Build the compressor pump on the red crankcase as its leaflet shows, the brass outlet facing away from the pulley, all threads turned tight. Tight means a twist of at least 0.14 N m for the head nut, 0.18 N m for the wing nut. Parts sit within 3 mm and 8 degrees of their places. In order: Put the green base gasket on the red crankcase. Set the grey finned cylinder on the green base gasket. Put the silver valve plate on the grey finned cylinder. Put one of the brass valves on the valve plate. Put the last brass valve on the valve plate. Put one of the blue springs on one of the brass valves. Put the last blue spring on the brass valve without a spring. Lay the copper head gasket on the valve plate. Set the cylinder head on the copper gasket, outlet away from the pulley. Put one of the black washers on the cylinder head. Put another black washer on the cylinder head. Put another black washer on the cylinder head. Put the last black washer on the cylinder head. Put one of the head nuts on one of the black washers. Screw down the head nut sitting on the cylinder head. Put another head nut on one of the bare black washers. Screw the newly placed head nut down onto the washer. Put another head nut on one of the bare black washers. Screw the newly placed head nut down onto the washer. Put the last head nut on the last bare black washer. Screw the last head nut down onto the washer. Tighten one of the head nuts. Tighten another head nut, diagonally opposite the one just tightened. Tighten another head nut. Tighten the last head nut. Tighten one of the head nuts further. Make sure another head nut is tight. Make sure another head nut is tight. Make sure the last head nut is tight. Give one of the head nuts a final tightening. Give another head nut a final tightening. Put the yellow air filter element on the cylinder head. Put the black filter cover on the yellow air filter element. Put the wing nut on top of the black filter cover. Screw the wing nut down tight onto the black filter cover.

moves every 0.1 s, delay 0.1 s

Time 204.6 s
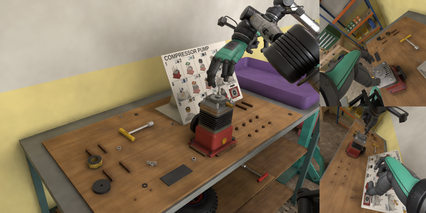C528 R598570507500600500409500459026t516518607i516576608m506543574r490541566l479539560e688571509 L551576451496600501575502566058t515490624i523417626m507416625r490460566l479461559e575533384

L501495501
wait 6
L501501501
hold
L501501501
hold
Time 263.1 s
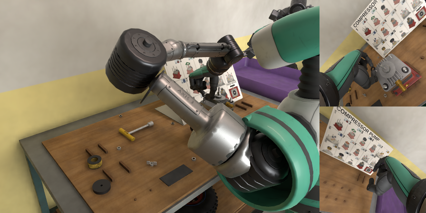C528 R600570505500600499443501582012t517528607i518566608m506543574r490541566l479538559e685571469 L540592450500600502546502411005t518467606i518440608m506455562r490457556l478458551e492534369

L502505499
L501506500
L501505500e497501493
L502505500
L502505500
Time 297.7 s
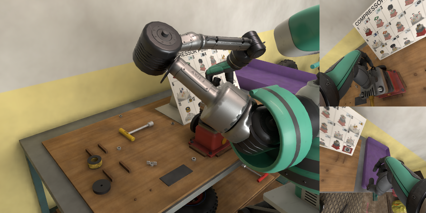C528 R650570512500600499467501594012t517528607i518566608m506543574r490541566l479538559e723571454 L553593461499600501571502430004t518467607i518440608m506456568r490459560l478460554e502536397

L502506499
L502506500
L502507500
L502506500
L502506500
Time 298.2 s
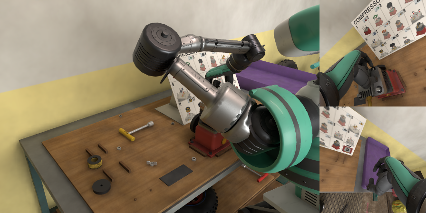C528 R650570512500600499467501594012t517528607i518566608m506543574r490541566l479538559e723571454 L553596461499600501571502430004t518467607i518440608m506456568r490459560l478460554e502537398

L502505500
hold
hold
hold
Li500501499
Lt501500500i500501500
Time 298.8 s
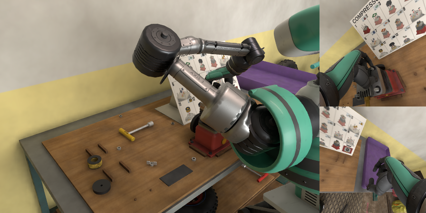C528 R650570512500600499467501594012t517528607i518566608m506543574r490541566l479538559e723571454 L553597461499600501571502430004t518467606i518440608m506456568r490459560l478460554e502537398

Lt500501500i500499500
Lt500502500i500498500
Lt500503500i500496500
Lt499504500i499494499m500500503r500500502l500500502
Li499496500m500501505r500501505l500500503
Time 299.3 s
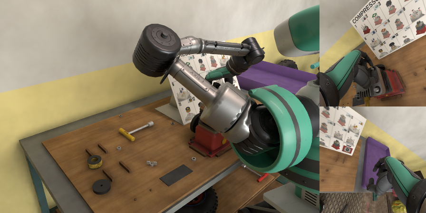C528 R650570512500600499467501594012t517528607i518566608m506543574r490541566l479538559e723571454 L553597461499600501571502430010t518471606i518436608m506456569r490459560l478460555e502537398

hold
Lm500500503r500501503
Lr500500502l500500501
L502499499
L502495499m500500501l501500501
L502490499
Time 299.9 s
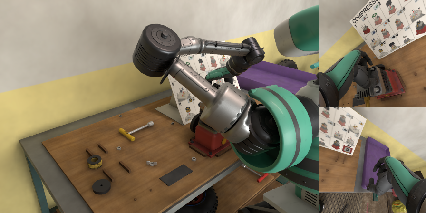C528 R650570512500600499467501594012t517528607i518566608m506543574r490541566l479538559e723571454 L553597461499600501571502430012t517472606i517434608m506457573r490460566l478460558e502537398

L502485500
L502483500l500501501
L502486500e497498489
L502492499
L502497499
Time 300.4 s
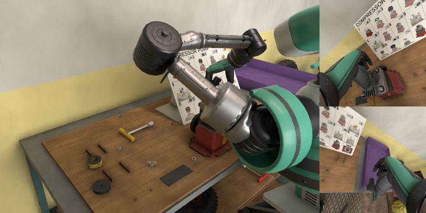C528 R650570512500600499467501594012t517528607i518566608m506543574r490541566l479538559e723571454 L553590461499600501571502430012t517472606i517434608m506457574r490460566l479461559e503534396

hold
L501500500
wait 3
L496501502t500499500
L489501505
L476501511500502500500
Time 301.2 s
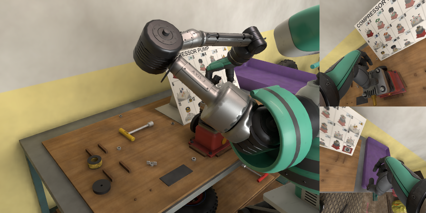C528 R650570512499600499467500594012t517528607i518566608m506543574r490541566l479538559e723571454 L552589462499600501571502430012t517472606i517434608m506457574r490460566l479461559e501536395

L465501515500503500500
L455500518500504501500
L450500520500504501500
L448501521500504500500e484522476
L449501521500504500500
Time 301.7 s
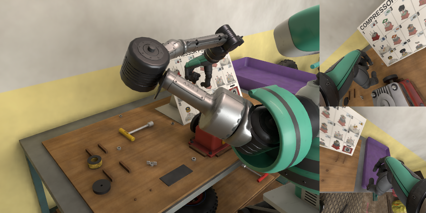C528 R650570512499600499467500594012t517528607i518566608m506543574r490541566l479538559e723571454 L531589470499600501567501426011t517472606i517434608m506457574r490460566l479461559e493545386

L449503521501504501500
L449507521501504501500
L450513521501504501500
L451518521500504500500
L454524520500503500500e495514497
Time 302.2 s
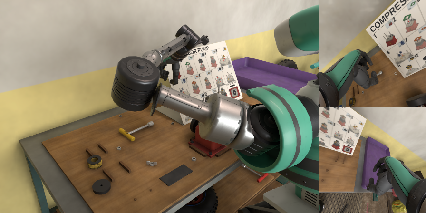C528 R650570512500600499467500594012t517528607i518566608m506543574r490541566l479538559e723571453 L505593481499600501561501421011t517472606i517434608m506457574r490460566l479461559e489553382

L456528519501503501500e496514501
L458532518501504501500e497513505
L458534518501504501500
L459533518501503500500
L459534518501503500500
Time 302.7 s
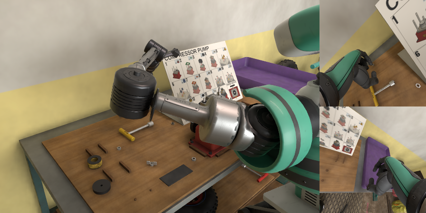C528 R650570512499600499467500594012t517528607i518566608m506543574r490541566l479538559e723571453 L481608491499600501556501417011t517472606i517434608m506457574r490460566l479461559e488559385

L460533518501503501500
L460533518501503501500
L466533516501503500500
L473533513501503500500
L486527508e504511515
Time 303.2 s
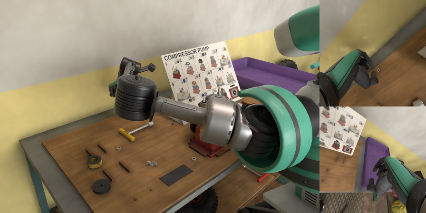C528 R650570512500600499467500594012t517528607i518566608m506543574r490541566l479538559e723571453 L461625499499600500552500414011t517472606i517434608m506457574r490460566l479461559e489567395

L496518503e502507509
L502508501
hold
L503500500
hold
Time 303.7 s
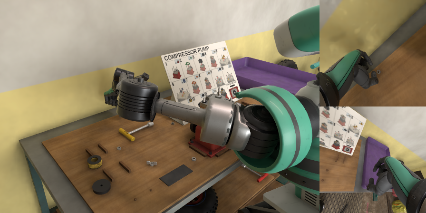C528 R650570512500600499467500594012t517528607i518566608m506543574r490541566l479538559e723571454 L458632501499600501551501414011t517472606i517434608m506457574r490460566l479461559e490568397

hold
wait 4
L503499498
hold
hold
hold
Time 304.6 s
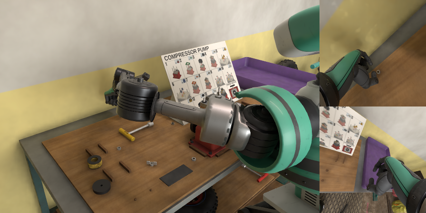C528 R650570512500600499467501594012t517528607i518566608m506543574r490541566l479538559e723571454 L458632501499600501551502414011t517472606i517434608m506457574r490460566l479461559e489568396

L503505497
L504511496501501501500
L504518496
L504520497500501500500
L503517498
L503511499
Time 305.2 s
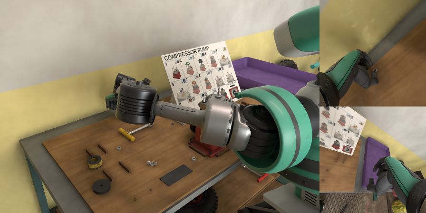C528 R650570512500600499467501594012t517528607i518566608m506543574r490541566l479538559e723571454 L459639500499600502550502413011t517472606i517434608m506457574r490460566l479461559e489570396

L502505499
hold
hold
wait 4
L502501499
hold
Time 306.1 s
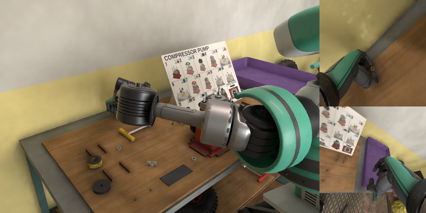C528 R650570512500600499467501594012t517528607i518566608m506543574r490541566l479538559e723571454 L459641500499600502550502413011t517472606i517434608m506457574r490460566l479461559e489571396

L503502499
L503502499
hold
Li500501500
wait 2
Lt501495500i501505500
hold
Lt500496500i500505500
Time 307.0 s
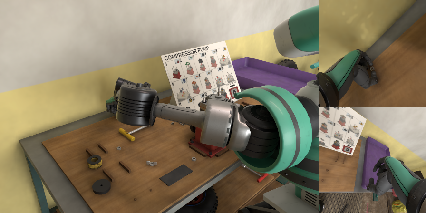C528 R650570512500600499467501594012t517528607i518566608m506543574r490541566l479538559e723571454 L459641500499600502550502413006t518468606i518438608m506457574r490460566l479461559e489571396

Li500505500
Li501505500
Lt500498500i501505500
Lt500501499i500501499
Lt500498498i500502498m500500499r500500499l500500499
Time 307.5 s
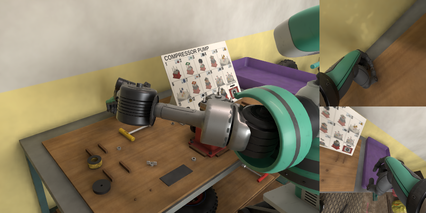C528 R650570512500600499467501594012t517528607i518566608m506543574r490541566l479538559e723571454 L459641500499600502550502413003t517467606i519442608m506457574r490460566l479461559e489571396

Lt501496497i501504497m500500497r500500497l501500497
Lt501496498
Lt501496499i501505499m500500497r500500497l501499497
L502501499t500496499m500500497r500500497
Lm500500497r500500497l500500498
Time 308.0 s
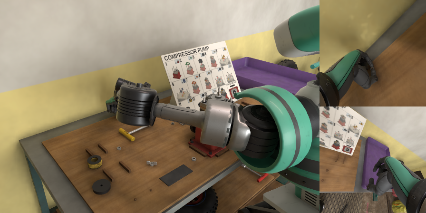C528 R650570512500600499467500594012t517528607i518566608m506543574r490541566l479538559e723571454 L459641500499600502550502413002t518466606i519442608m507457570r490460562l479460555e489571396

Lt500495498i500506498m500500497r500500497l500500498
hold
Lm500500497r500499497l500499498
hold
L502500499m500500497l500499498
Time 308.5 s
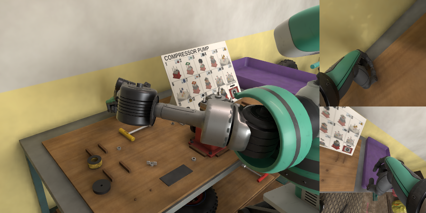C528 R650570512499600499467500594012t517528607i518566608m506543574r490541566l479538559e723571454 L459641500499600502550502413002t518466606i518442608m507456565r490459558l479459552e489571396

Lm500499498r499499499
hold
L502498498
L502495498m500499499r500499499l500499500
L502490499
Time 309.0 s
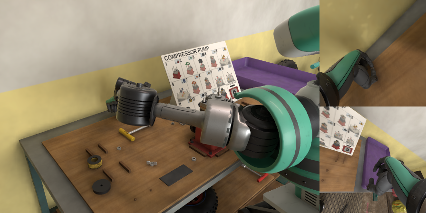C528 R650570512500600499467501594012t517528607i518566608m506543574r490541566l479538559e723571454 L459640500499600502550502413002t518466606i518442608m507455563r490458557l478459551e489571396

L504485499
L511476495500499500500
L521468491500498500500
L531463487500497500500
L537463485500497500500e497487482
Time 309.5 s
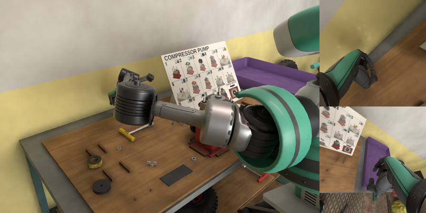C528 R650570512500600499467501594012t517528607i518566608m506543574r490541566l479538559e723571454 L466627497499600502552502414003t518466606i518442608m507455563r490458556l478458551e488566390

L540462484500497500500e498485483
L541463483499497500500
L541461483499497500500
L541463483499497499500
L540462484499497499500
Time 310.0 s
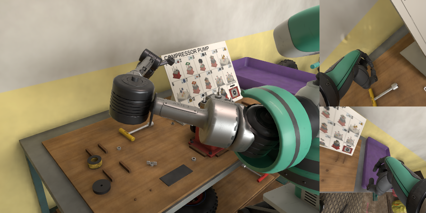C528 R650570512500600499467501594012t517528607i518566608m506543574r490541566l479538559e723571454 L485608489498600502556503417003t518466606i518442608m507455563r490458556l478458551e488560382

L541462484499497499500
L543464483499496500500e504484497
L546467482499496500500
L548473481499496500500
L551481480499496499500
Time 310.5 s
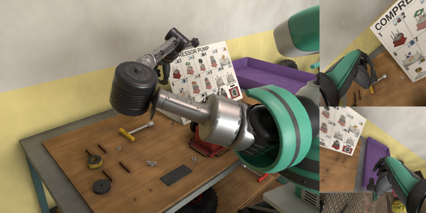C528 R650570512500600499467501594012t517528607i518566608m506543574r490541566l479538559e723571454 L506591480498600502561503421003t518466606i518442608m507455563r490458556l478458551e490552381

L553487480499496499500
L554493479499496500500
L555497479499496500500e508485509
L555500479499496500500i501506496r500499499e510483511
L555500479499496499500e512482514
